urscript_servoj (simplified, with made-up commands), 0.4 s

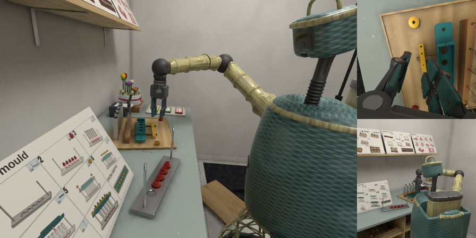R joints 125 41 69 110 115 84 -31, 668 -126 146, 1 1 -100, 100 7 1, 32. Torso joints 408. Base. Camera 282 745 474, 28 -89 -35, -94 -33 8
servoj([2.1870, 0.7178, 1.2044, 1.9146, 2.0148, 1.4741, -0.5464])
rq_move(183)
set_torso([0.408])
set_base([0.000, 0.000, 0.0000])

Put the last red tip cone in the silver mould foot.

servoj([2.1974, 0.8366, 1.1715, 1.8541, 1.9770, 1.5395, -0.7090])
set_torso([0.406])
